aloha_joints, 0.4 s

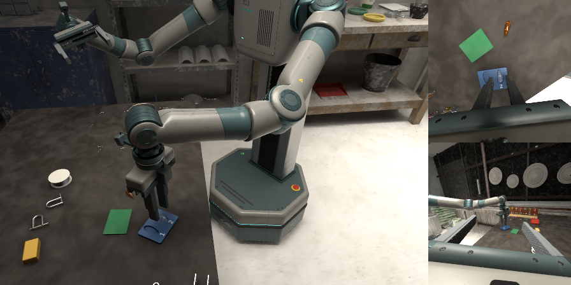R joints 46 31 -5 81 -66 86 -41, 687 -222 308, 14 99 -7, 96 -15 -22, 128. L joints 69 21 -53 54 -123 100 -43, 781 264 44, 0 0 -100, -92 -39 0, 34. Torso joints 676. Camera 1006 720 638, -54 -58 -61, -74 67 0
[1.208, 0.375, -0.930, 0.945, -2.144, 1.745, -0.757, 0.26, 0.798, 0.545, -0.092, 1.418, -1.157, 1.500, -0.721, 1.00, 0.676]

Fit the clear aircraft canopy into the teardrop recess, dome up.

[1.186, 0.381, -0.934, 0.947, -2.147, 1.719, -0.760, 0.26, 0.798, 0.545, -0.092, 1.417, -1.157, 1.500, -0.721, 1.00, 0.676]
